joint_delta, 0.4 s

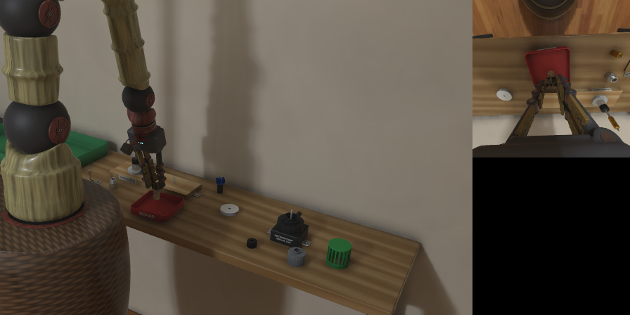R joints -20 2 40 124 4 -1 -4, 409 135 98, 24 8 -97, -34 94 0, 24. Torso joints 263. Camera -360 -995 792, 63 66 -41, 74 -67 5

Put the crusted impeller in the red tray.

R503485521488489505508486
